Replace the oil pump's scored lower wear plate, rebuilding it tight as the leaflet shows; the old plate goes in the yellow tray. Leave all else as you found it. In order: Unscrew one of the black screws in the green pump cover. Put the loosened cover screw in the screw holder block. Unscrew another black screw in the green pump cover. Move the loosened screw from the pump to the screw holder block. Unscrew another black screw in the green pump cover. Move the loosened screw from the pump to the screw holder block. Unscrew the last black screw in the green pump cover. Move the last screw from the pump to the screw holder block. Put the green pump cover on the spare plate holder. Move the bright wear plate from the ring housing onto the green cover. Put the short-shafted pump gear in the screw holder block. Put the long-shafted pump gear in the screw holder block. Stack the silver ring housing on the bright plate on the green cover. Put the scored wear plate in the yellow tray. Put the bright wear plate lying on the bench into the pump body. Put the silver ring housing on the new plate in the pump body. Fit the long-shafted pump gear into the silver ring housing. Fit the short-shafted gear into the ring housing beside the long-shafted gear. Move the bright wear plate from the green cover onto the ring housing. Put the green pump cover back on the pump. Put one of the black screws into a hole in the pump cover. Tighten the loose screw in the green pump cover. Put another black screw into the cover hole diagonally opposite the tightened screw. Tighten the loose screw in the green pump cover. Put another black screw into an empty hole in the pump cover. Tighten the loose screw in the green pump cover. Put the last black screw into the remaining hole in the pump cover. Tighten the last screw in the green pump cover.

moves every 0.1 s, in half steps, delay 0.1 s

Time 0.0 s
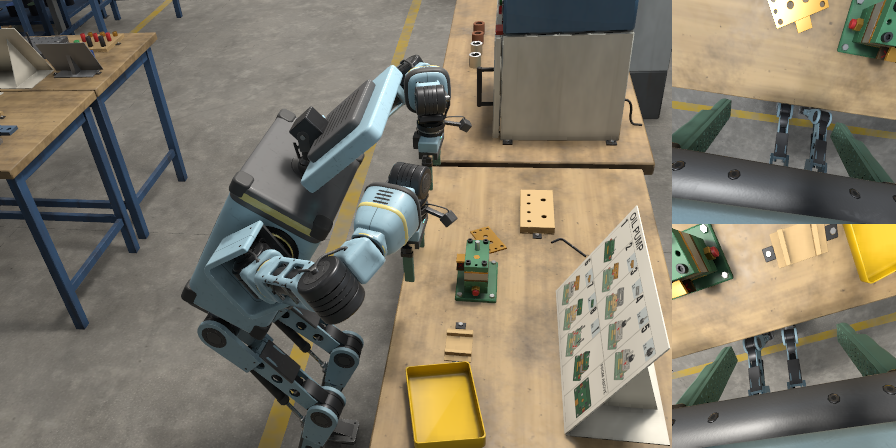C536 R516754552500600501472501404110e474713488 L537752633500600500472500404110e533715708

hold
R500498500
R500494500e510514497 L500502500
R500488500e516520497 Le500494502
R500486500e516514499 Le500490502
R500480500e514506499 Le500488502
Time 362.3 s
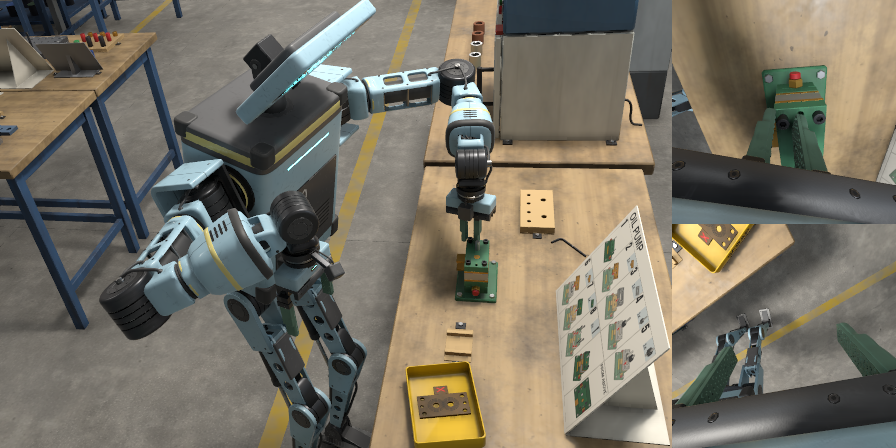C536 R464724488500600501448501415110e393695471 L555777595499600495587498450020e558706672

L502494500510500497500
L500494500508500498500
hold
hold
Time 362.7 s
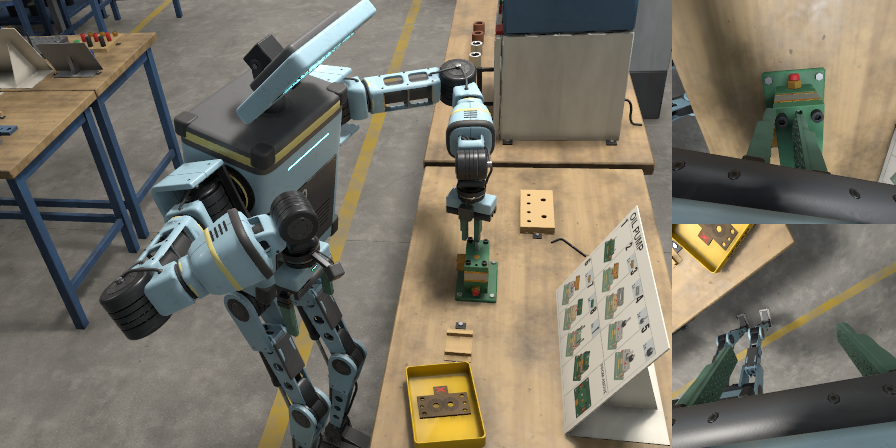C536 R464724488500600501448501415110e393695471 L555776595500600500587500450020e558705670

hold
L500502500500512500480
L500502498500528500500
L500500498500562500500
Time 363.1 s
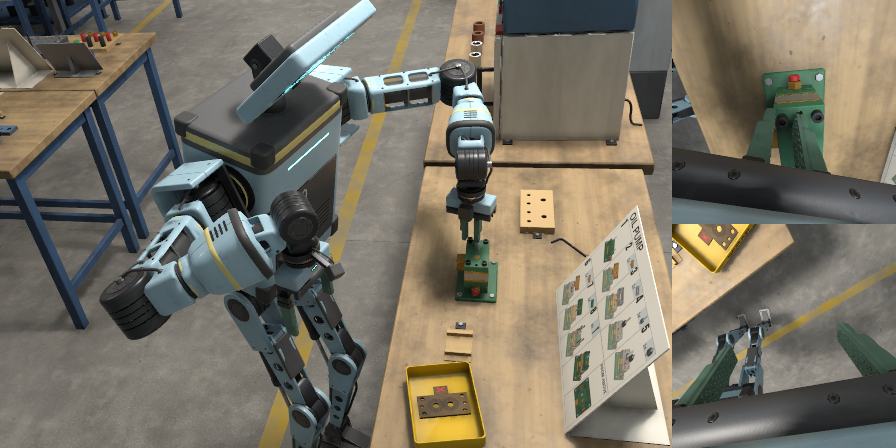C536 R464724488500600501448501415110e393695471 L555776595500600500585500447016e558705670

L502500498500596500500e500496498
L502500498498610500500
L500500498498612500500
L500500500500612500500e502494498
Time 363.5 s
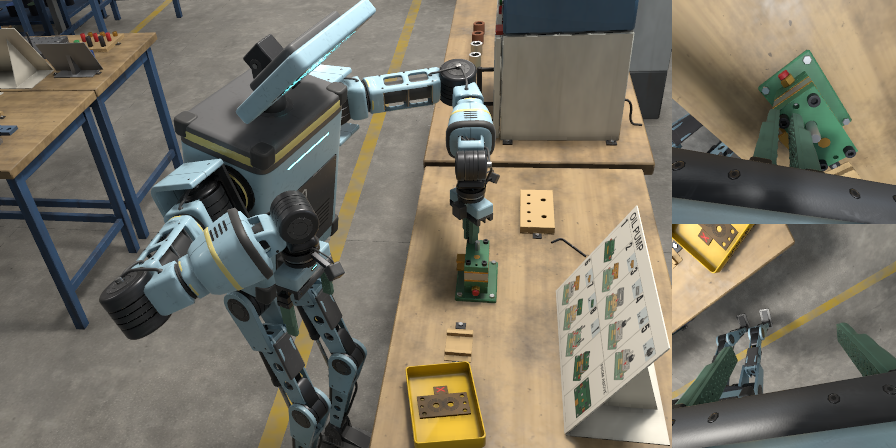C536 R464724488500600501448501415110e393695471 L555777595500600500527500404012e558705670

L500500500500612500500
L500500500500612500500
L500500502500612500500e500496500
L500500502500614500500
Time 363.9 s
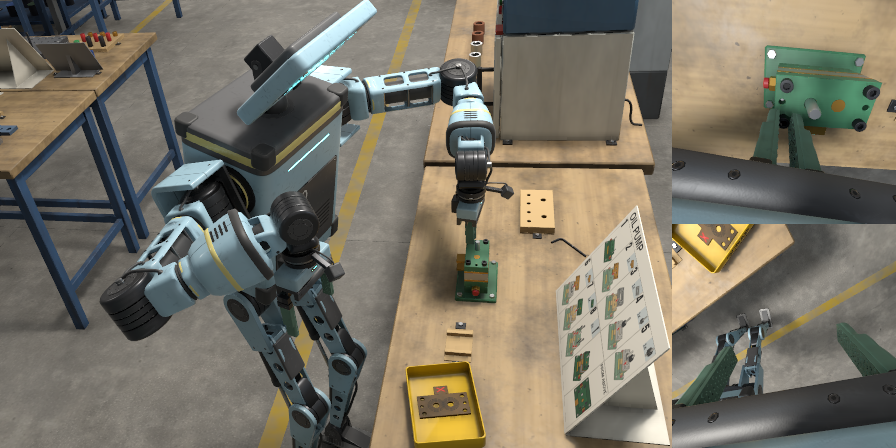C536 R464724487500600501448501415110e393696471 L555777594500600500445500416012e559704669

L500500502500614500500
L502500504500612500500e500494500
L502500504500612500500
L502500504502612498500
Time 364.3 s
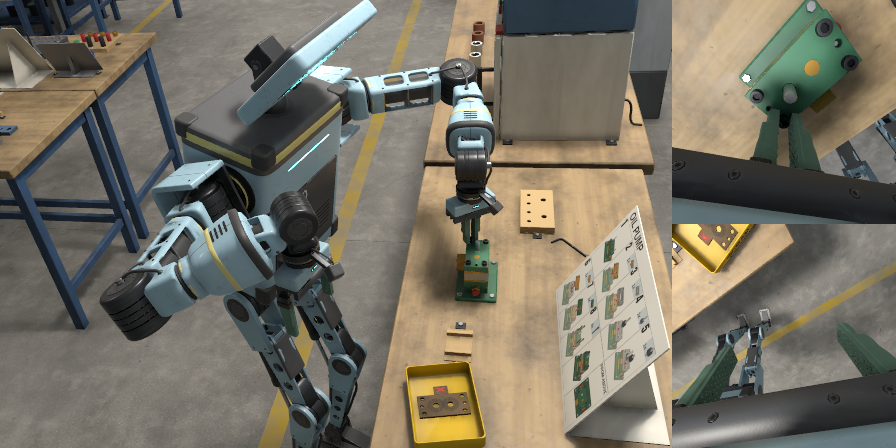C536 R464724487500600501448501415110e393696471 L555777594500600499403500476012e559704669

L504500504502612498500e500494498
L504500504502612500500
L504500504500612498500
L506500504500612498500e498496502
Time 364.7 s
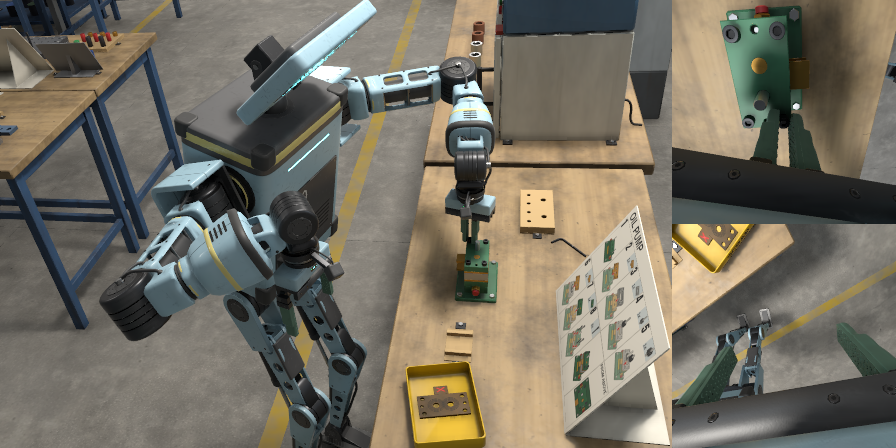C536 R464724488500600501448501415110e393696471 L554777594500600500425500566012e559704669

L506500504500612498500
L506500502500612498500
L506500502500612498500e502494498
L506500502500612498500
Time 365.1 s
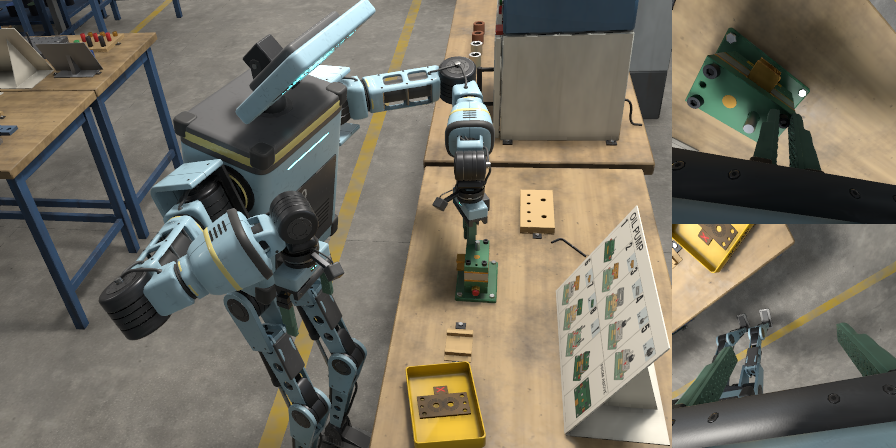C536 R464724488500600501448501415110e393695471 L554777595500600500490500599012e558703669

L506500500500612498500
L506500500500612498500e498496498
L506500500500612498500
L506500500500608500500
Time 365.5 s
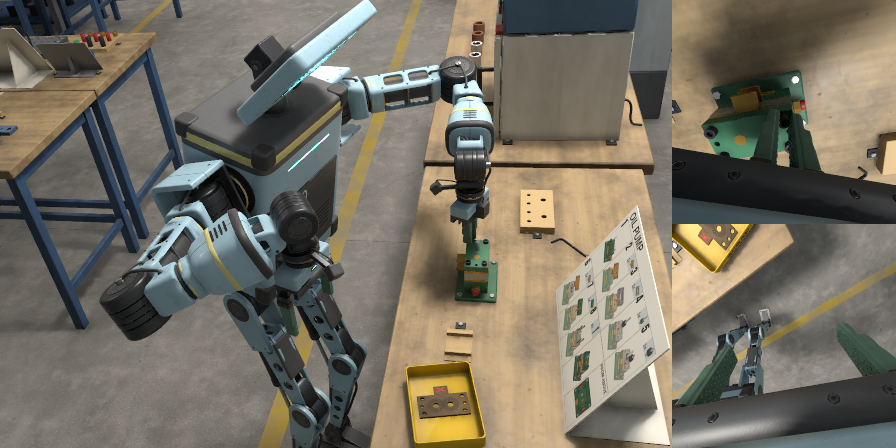C536 R464724488500600501448501415110e393695471 L554777595500600500568500573012e559702669

L506500498500572500500
L506500498498528498500
L504500498498506498500
hold
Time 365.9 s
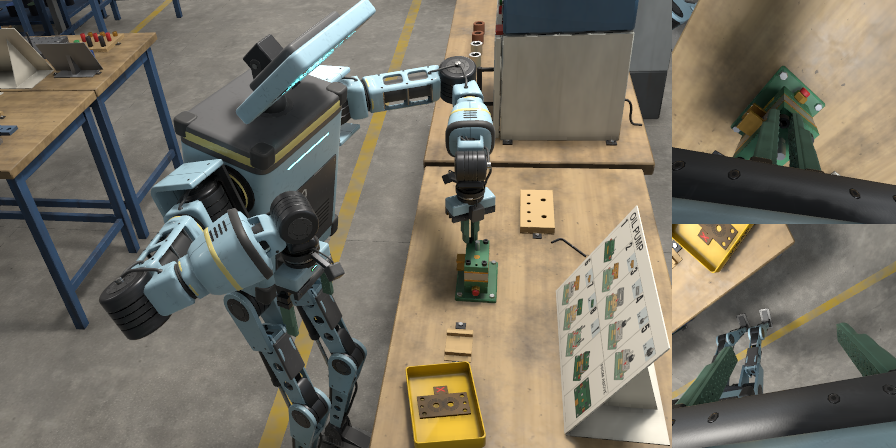C536 R464724488500600501448501415110e393695471 L555777595500600500596500527012e558703669

L504500498500498500510
L504500498500490500507e500492498
L504500498500476498500
L502500500500444498500
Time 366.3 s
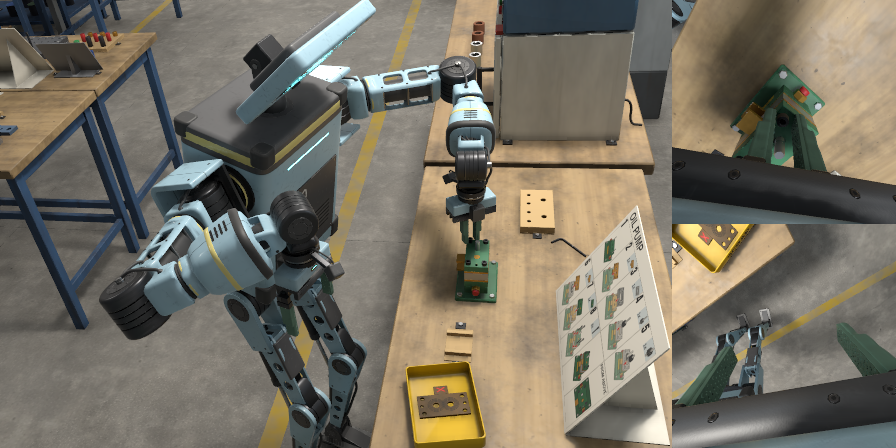C536 R464724488500600501448501415110e393695471 L555777595500600500596500529019e558702669

L500500500500408500500
L500500500500392500500e500500502
L500500500500388500500
L498500500500388500500
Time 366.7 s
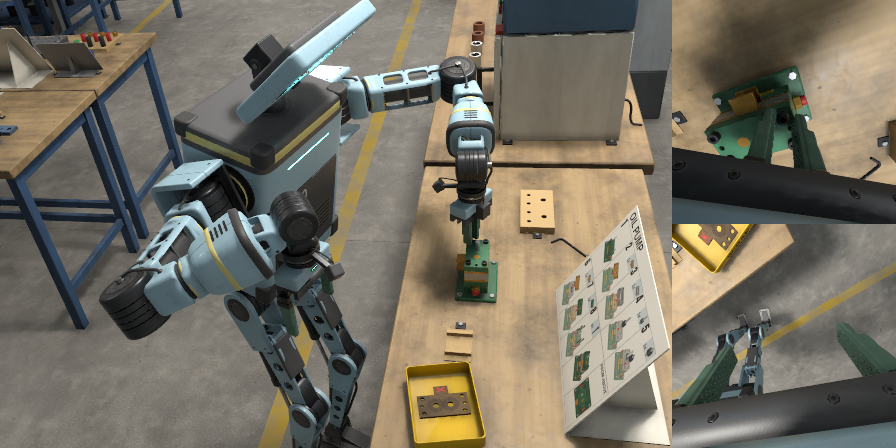C536 R464724488500600501448501415110e393695471 L555777595500600500554500584019e558702669

L500500500500388500500e500500500
L500500500500388500500
L500500500500388500500
L500500500500386500500e502500500
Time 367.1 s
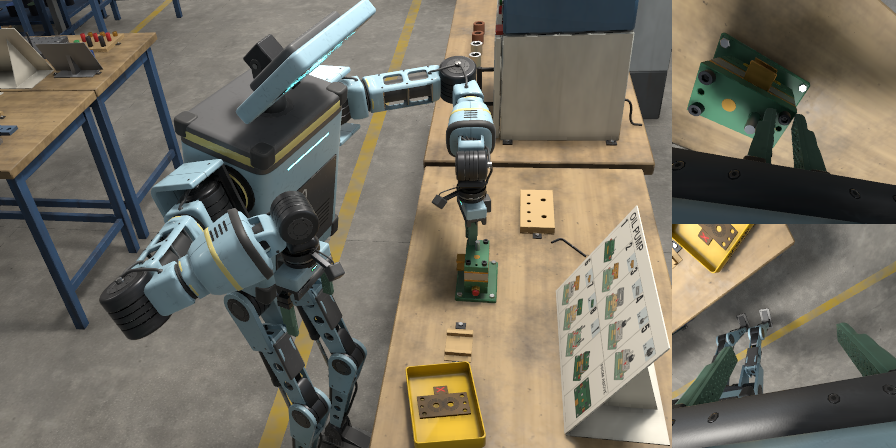C536 R464724488500600501448501415110e393695471 L555777595500600500482500598019e558703669

L500500500500386500500
L498500500500388500500
L500498500500388500500e498498498
L500500500502388500500
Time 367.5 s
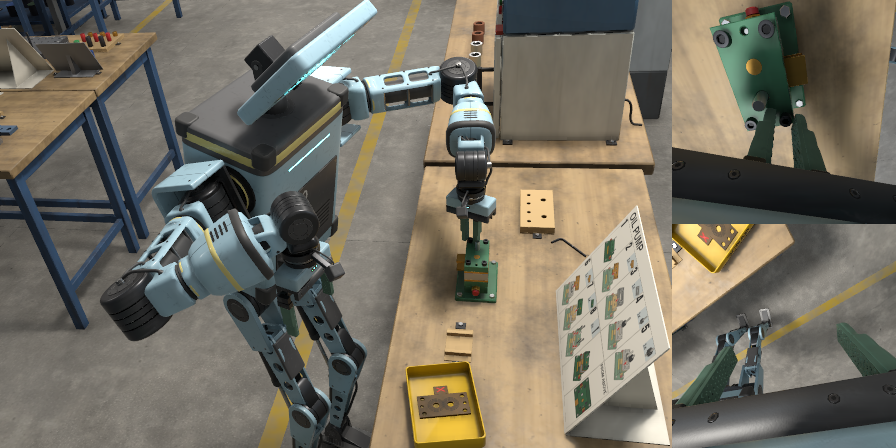C536 R464724488500600501448501415110e393695471 L555777595500600500409500541019e559703669

L500500500500388500500
L500504500500388500500
L502500500500388500500e500500500
L500500500500388500500
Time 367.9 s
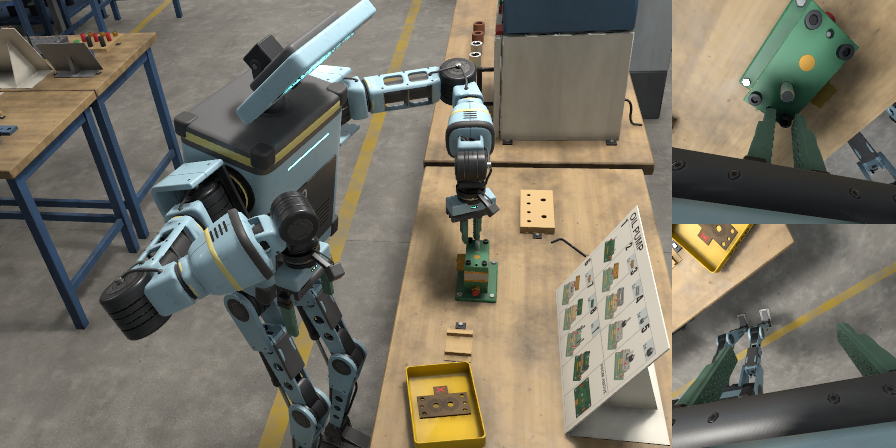C536 R464725488500600501448501415110e393695471 L555777595500600500405500469019e558704669

L500500500500388500500
L500500500500388500500e500500500
L500500500500386500500
L500500500500388500500
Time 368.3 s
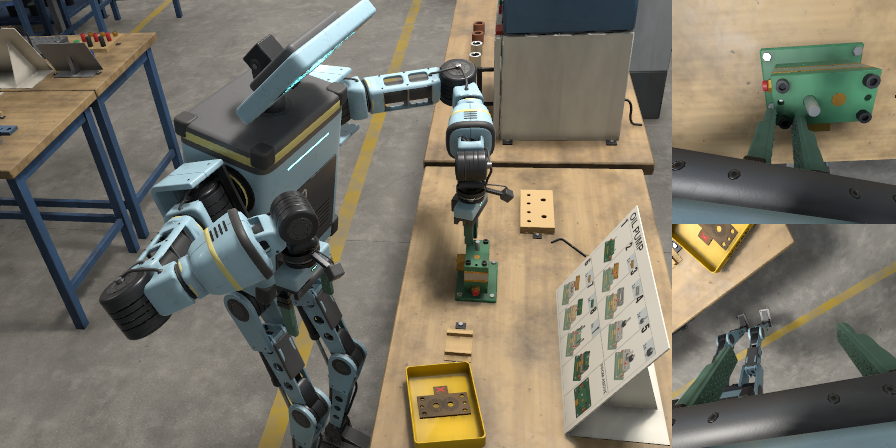C536 R464724488500600501448501415110e393695471 L555777595500600500461500408019e558704669

L500500500500388500500e500502502
L500500500500388500500
L500500500500388500500
L500500500500388500500e500500500
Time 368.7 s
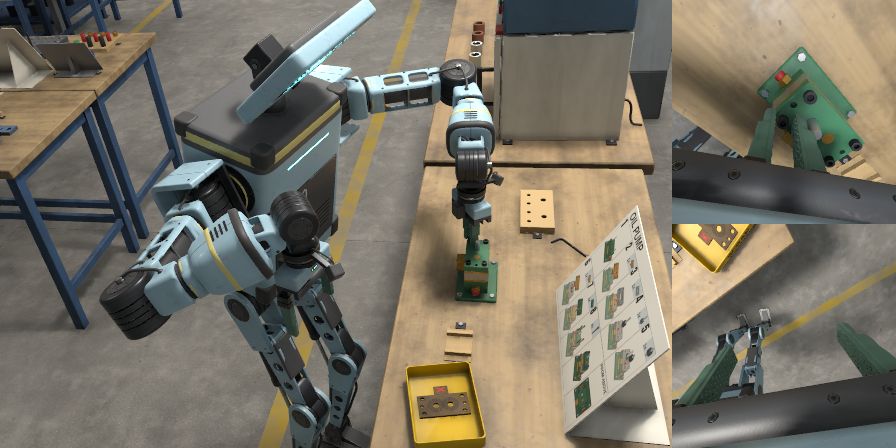C536 R464724488500600501448501415110e393695471 L555777595500600500553500415019e558706670

L500500500500416500500
L500500500500462498500
L500500500
hold
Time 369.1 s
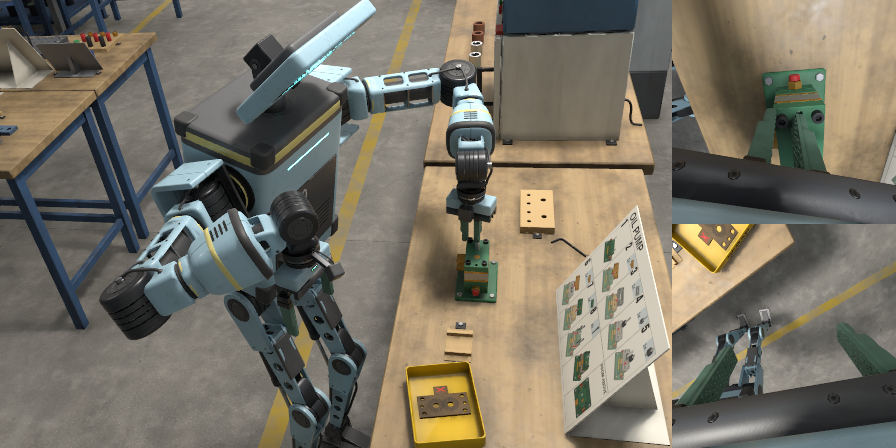C536 R464724488500600501448501415110e393695471 L555777595501600500587499451019e558705670

L500500500500502502481
L500500500500508502500
L502500498500518498500
L502500498500548498500
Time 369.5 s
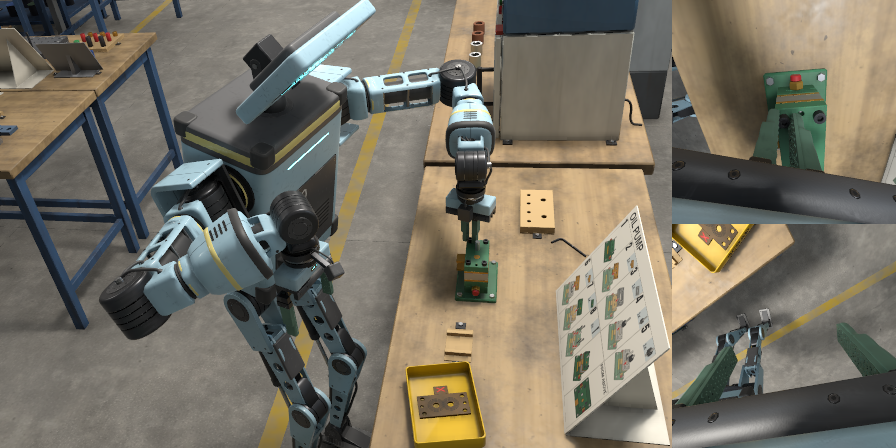C536 R464724488500600501448501415110e393695471 L555777595500600500586500448012e558705670

L502500498498586500500
L502500500498606500500e500494500
L502500500500612500500
L502500500500614500500
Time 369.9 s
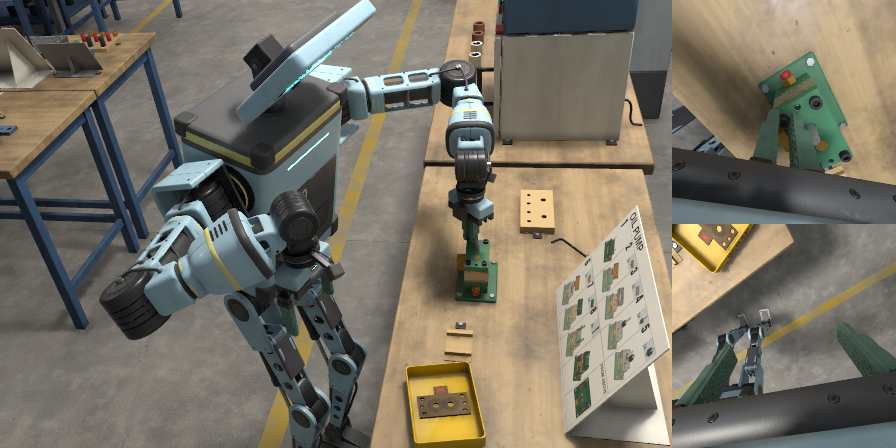C536 R464724488500600501448501415110e393695471 L555777595500600500536500407012e559705670

L502500500500614500500e500496498
L502500500500612500500
L502500500500612500500
L502500502500612500500e500494500
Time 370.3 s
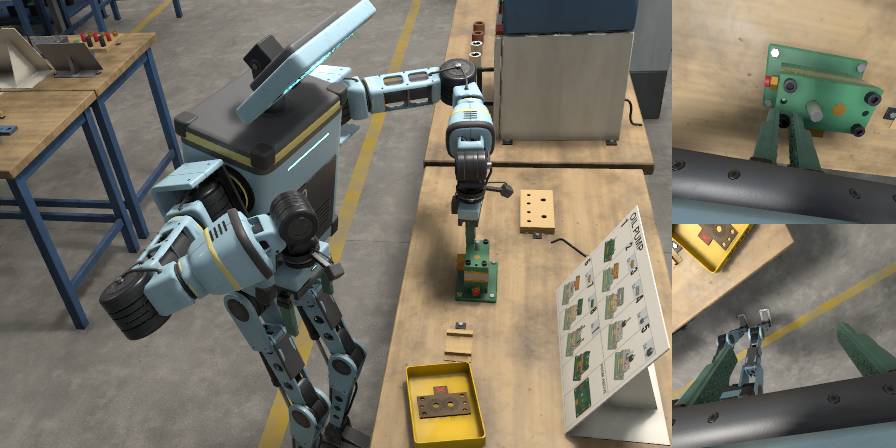C536 R464724488500600501448501415110e393695471 L555777595500600500462500407012e558705669

L502500502500612500500
L502500502500612498500
L502500502500612498500e500494500
L502500502500612500500
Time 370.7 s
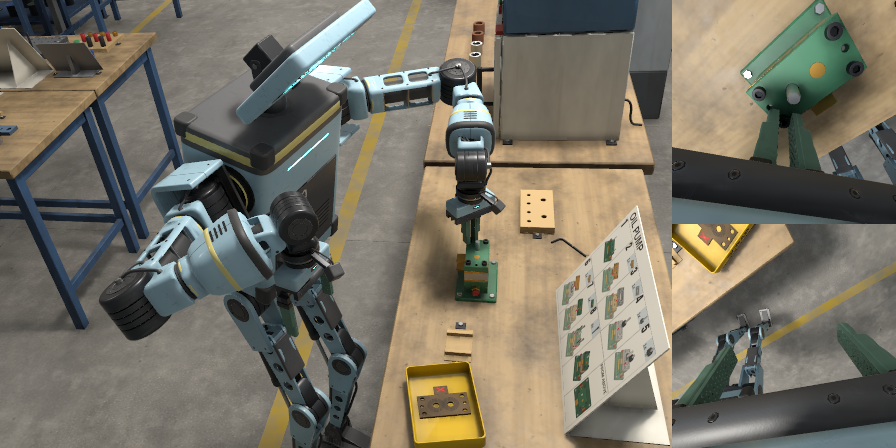C536 R464724488500600501448501415110e393695471 L555777594500600500402500478012e558704669

L504500502502612500500
L504500502500612498500e500494498
L504500502500612498500
L504500502500612498500
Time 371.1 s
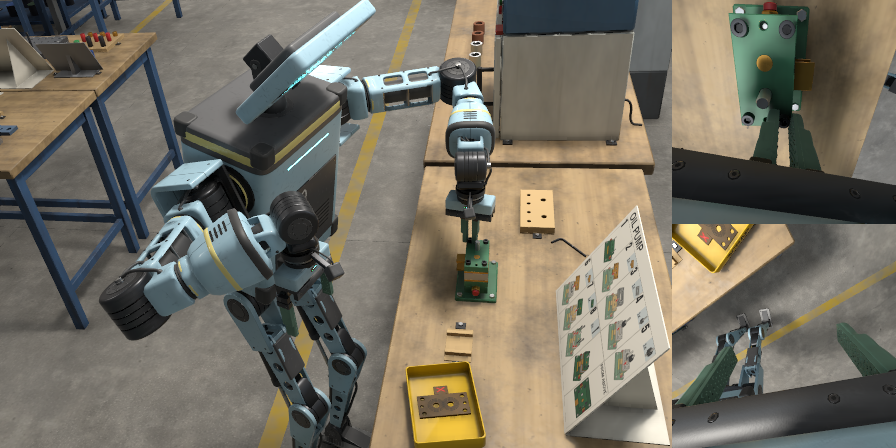C536 R464724488500600501448501415110e393695471 L555777594500600500413500550012e558703669

L506500502500612500500e500496500
L506500502500612498500
L506500502500612498500
L506500502500612498500e500496498
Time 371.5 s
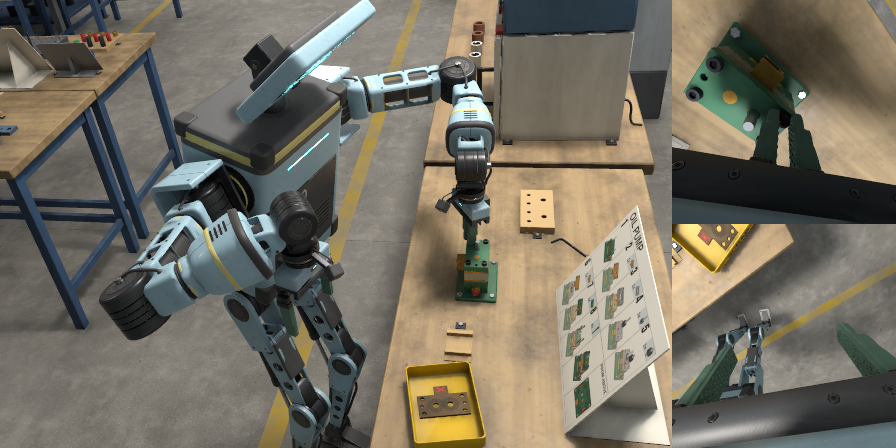C536 R464724488500600501448501415110e393695471 L554777595500600500481500598012e559703669

L506500500500612498500
L506500500500612498500
L506500500500612498500e500494500
L506500500498612500500
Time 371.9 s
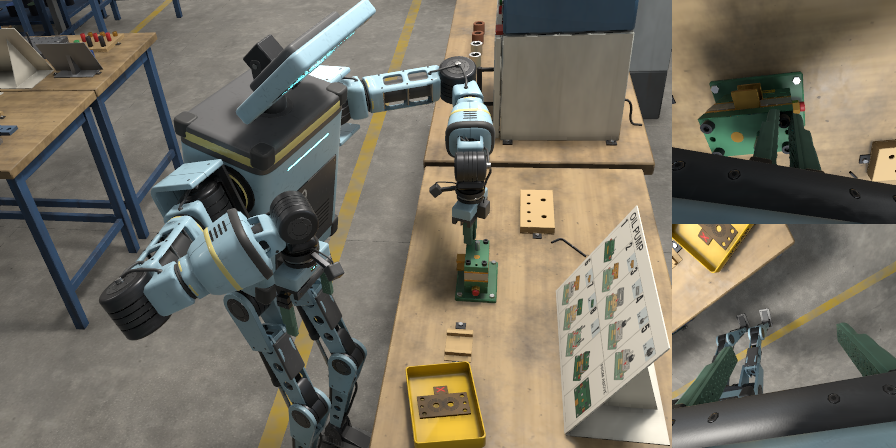C536 R464724488500600501448501415110e393695471 L555777595500600500561500579012e559703669

L506500500500592500500
L504500500500546498500
L504500500500512498500
hold
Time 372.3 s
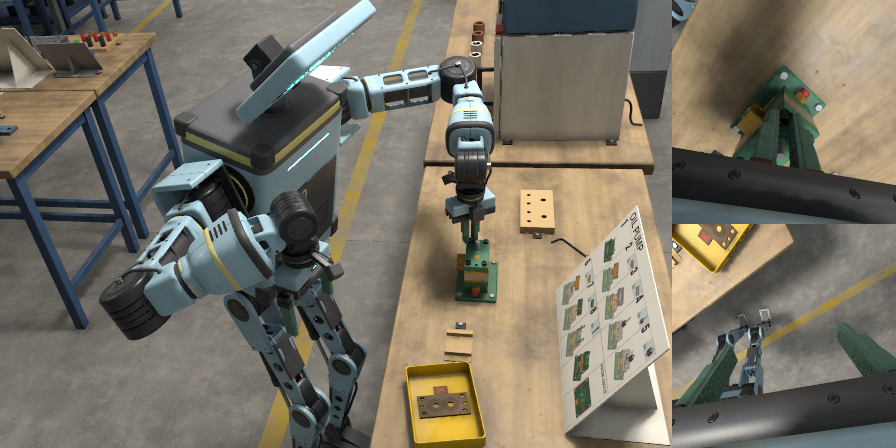C536 R464724488500600501448501415110e393695471 L555777595500600500596500527012e559703669

hold
L504500500500488500510
L504500500500470500507
L504500500500434498500e500494500
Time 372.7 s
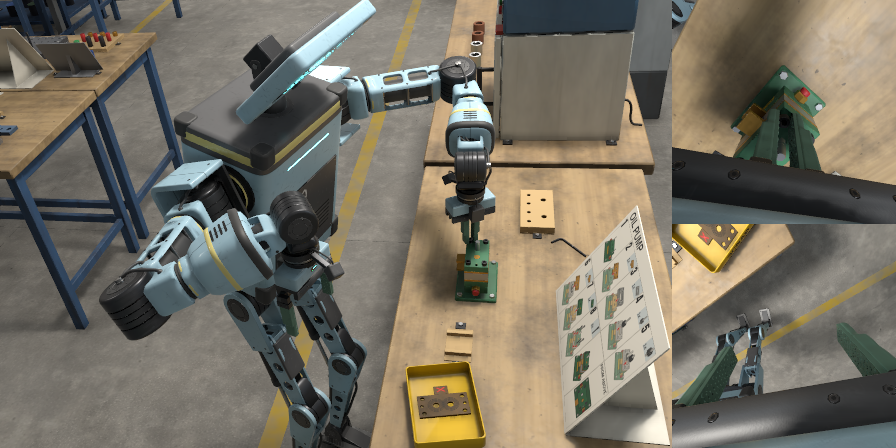C536 R464724488500600501448501415110e393695471 L555777595500600500596500529012e559703669

L500500500500404498500
L500498498500390500500
L500500500500388500500e500500500
L500500500500388500500
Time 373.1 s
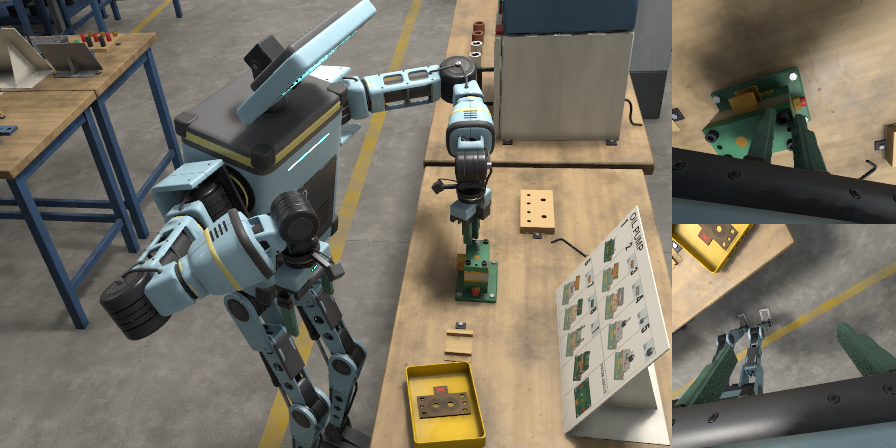C536 R464724488500600501448501415110e393695471 L555777595500600500559500581019e559703669

L500500500500388500500
L500500500500386500500e500500500
L500500500500388500500
L498500500500388500500
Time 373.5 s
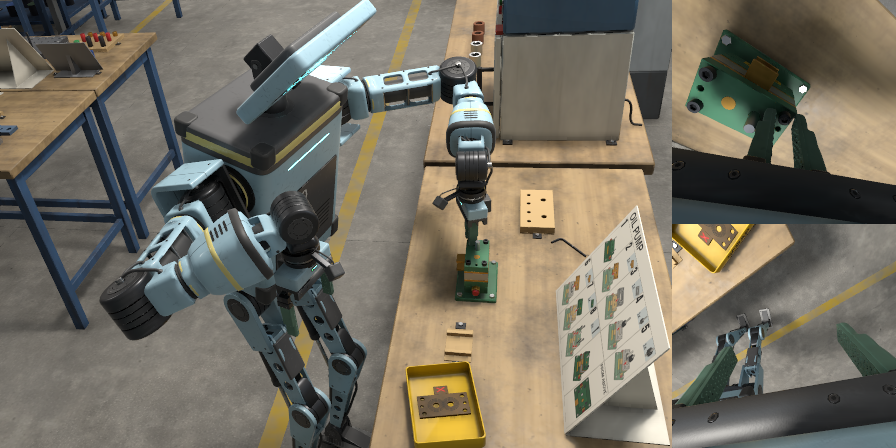C536 R464724488500600501448501415110e393695471 L555777595500600500467500594019e559703669

L500502500500388500500e500502498
L500502500502388500500
L500500500500388500500
L500500500500388500500e500500500
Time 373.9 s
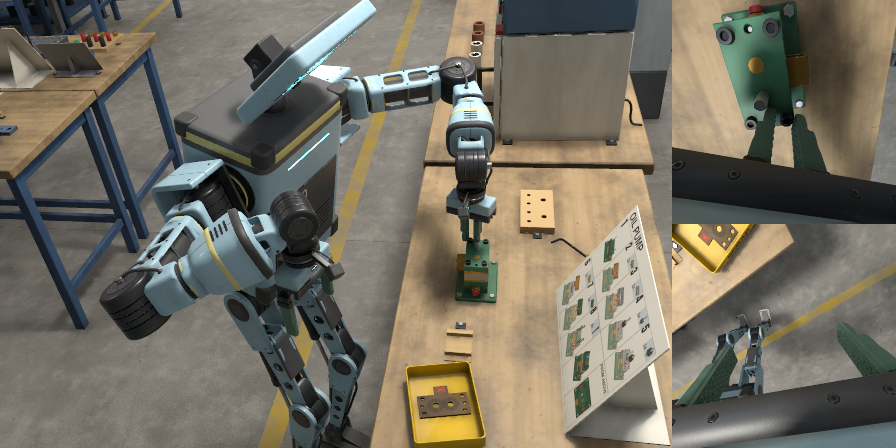C536 R464724488500600501448501415110e393695471 L555777595500600500412500547019e559703669

L500498500500386500500
L500498500500386500500
L500502500500388500500
L500500500500388500500e500498498
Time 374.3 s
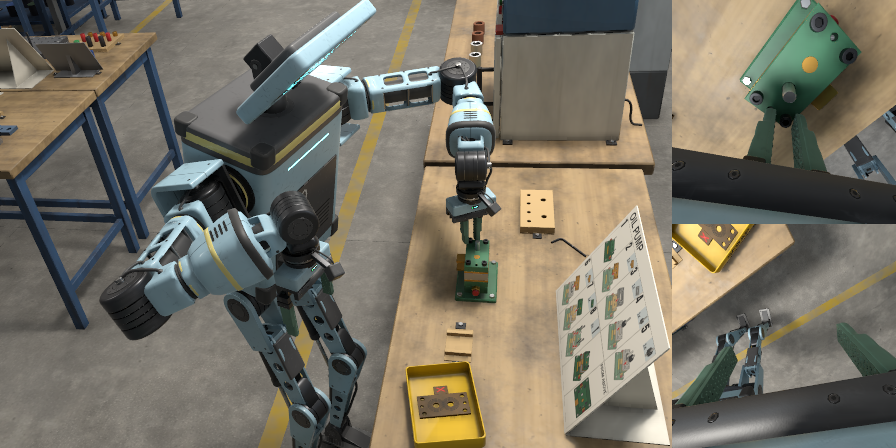C536 R464724488500600501448501415110e393695471 L555777595500600500411500454019e559705669

L500500500500388500500
L500500500500388500500
L500500500500388500500e500502500
L500500500500388500500
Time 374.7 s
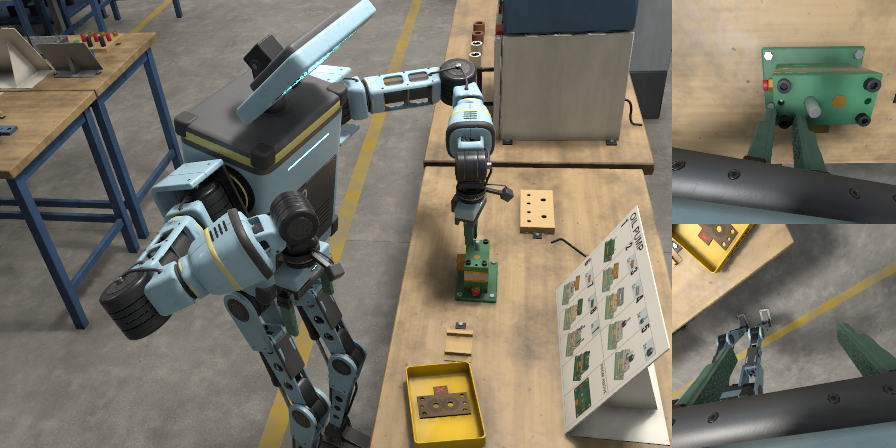C536 R464724488500600501448501415110e393695471 L555777595500600500465500406019e559705669

L500500500500388500500
L500500500500388500500e500502500
L500500500500388500500
L500500500500390500500
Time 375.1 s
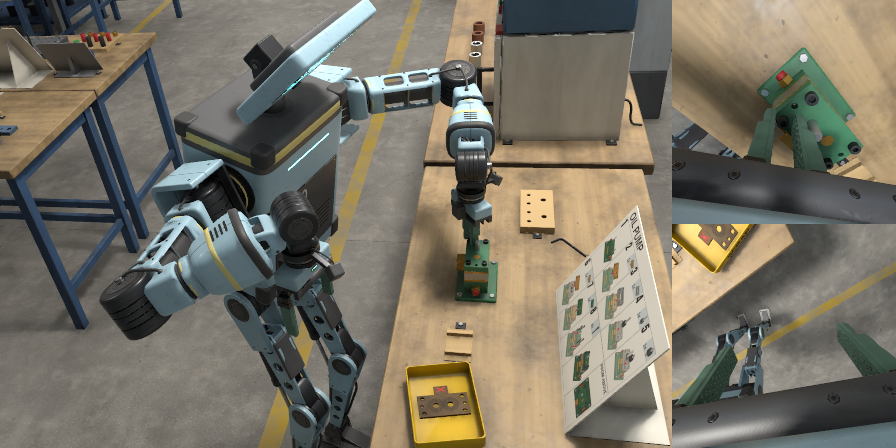C536 R464724488500600501448501415110e393695471 L555777595500600500548500412019e558705669

L500500500500424500500
L500500500
hold
L500500500500500500500
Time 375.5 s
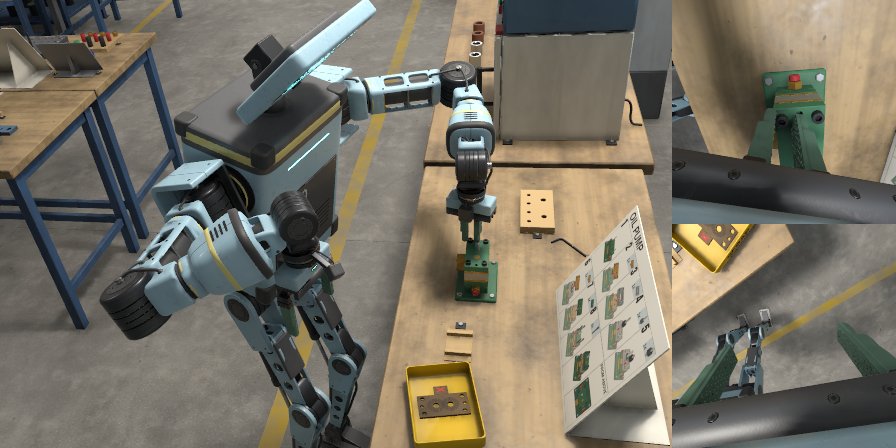C536 R464724488500600501448501415110e393695471 L555777595500600500587500450019e558706670

hold
L500500500500500500481
L500500500500510500500e500492498
L502500498500524498500
L502500498500556500500
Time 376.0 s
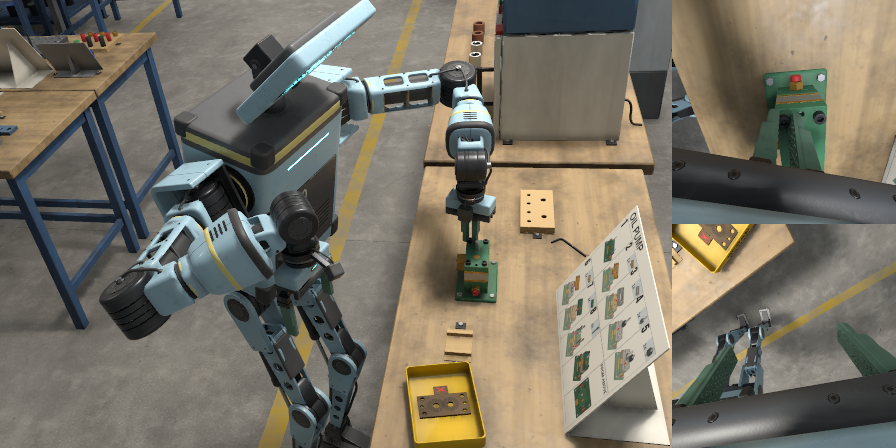C536 R464724488500600501448501415110e393695471 L555777595500600500584500446012e558705669

L502500498500590500500
L502500498498608500500e500496500
L502500500498614500500
L502500500500614500500
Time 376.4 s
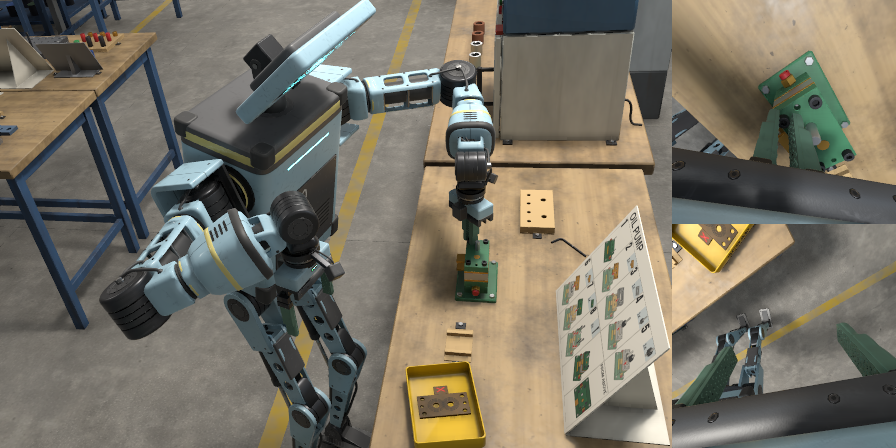C536 R464724488500600501448501415110e393695471 L555777595500600500542500409012e558705669

L502500500500612500500e502494498
L502500500500612500500
L502500500500612500500
L502500502500612500500e498494500
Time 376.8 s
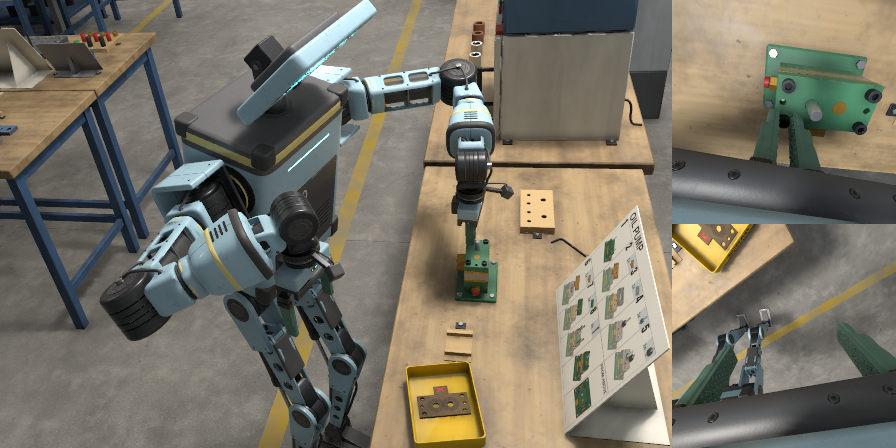C536 R464725488500600501448501415110e393696471 L555777594500600500458500409012e559705669

L502500502500612500500
L502500502500612498500
L502500502500612498500e500496500
L504500502500612500500
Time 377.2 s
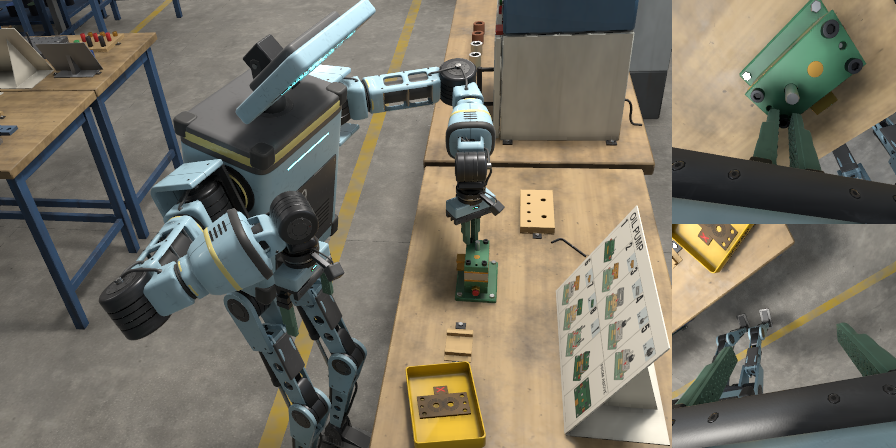C536 R464724488500600501448501415110e393695471 L555777594500600500402500482012e558704669

L504500504500612500500
L504500504500612498500e500494500
L504500502500612498500
L504500502502612498500
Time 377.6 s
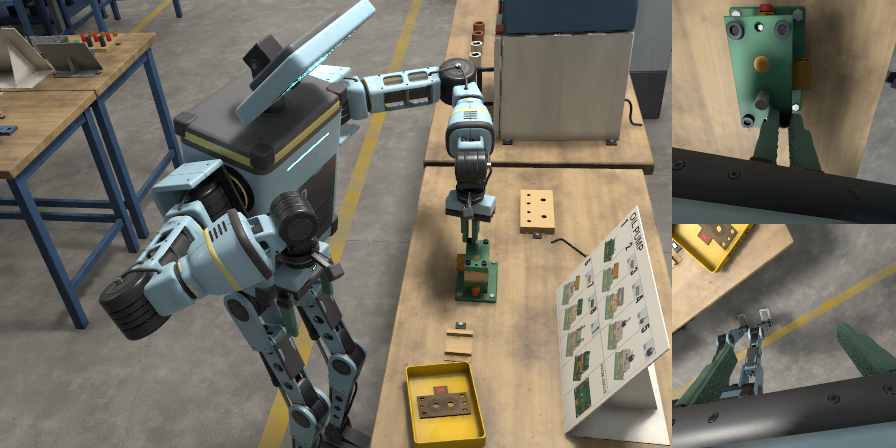C536 R464724488500600501448501415110e393695471 L555777594500600499416500554012e558704669

L506500502500612498500e500494498
L506500502500612498500
L506500502500612498500
L506500502500612498500e500496500
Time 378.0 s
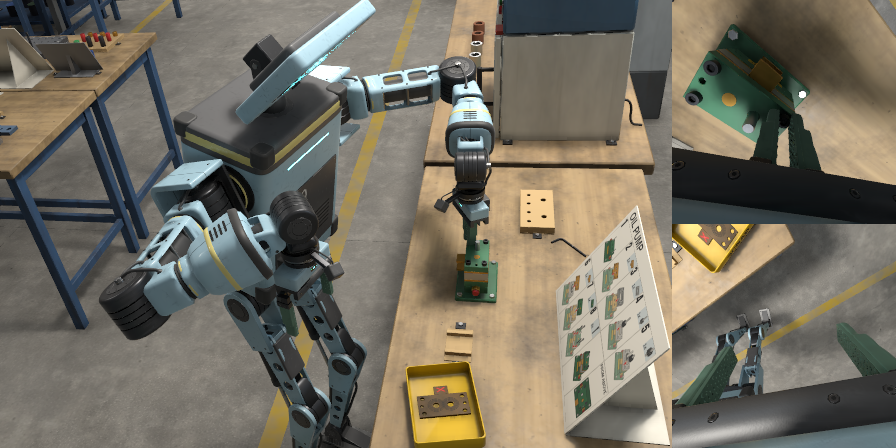C536 R464724488500600501448501415110e393695471 L554777595500600500485500599012e558703669

L506500500500612498500
L506500500500612498500
L506500500500612500500e500494500
L506500500500612500500
